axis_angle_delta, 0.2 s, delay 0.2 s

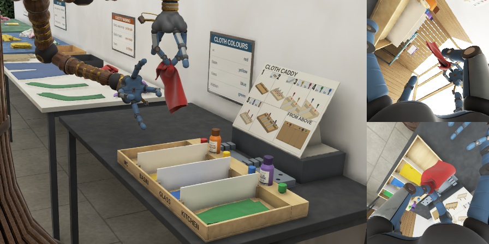R 652 -46 1216, 0 0 -100, 88 47 0, 1, tips 0 -4 175, 140 0 161, 1 16 178, -140 0 161. L 550 128 1043, 54 -84 0, 84 54 0, 100, tips 0 60 179, 138 0 162, 0 -59 179, -138 0 161. Base. Camera 757 -1816 1521, -2 96 -29, 100 3 3

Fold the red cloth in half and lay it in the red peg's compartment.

right position: 0.0 0.0 4.3; gripper: 0.0; thumb: 0.0 0.8 -0.5; index: 0.0 0.0 0.0; middle: -0.1 -0.9 -0.5; ring: 0.0 0.0 0.0
left position: 0.0 -0.1 4.3; gripper: 9.9; thumb: 0.0 0.0 0.1; index: 0.2 0.0 -0.2; middle: 0.0 0.0 0.1; ring: -0.1 0.0 -0.1
base: 0.0 0.0 0.0
